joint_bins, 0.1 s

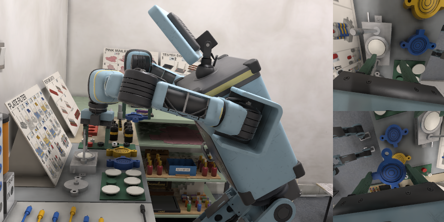R joints 140 37 -85 126 -69 94 1, 367 -120 182, 0 0 -100, 100 1 0, 90. L joints 137 10 -103 86 -75 81 -27, 517 0 99, 1 0 -100, -98 18 -1, 65. Torso joints 336. Base. Camera 467 1206 484, -16 -97 -20, -99 14 9

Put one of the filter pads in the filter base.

128 128 128 128 128 128 128 185 128 138 128 149 126 126 130 151 128 128 128 128
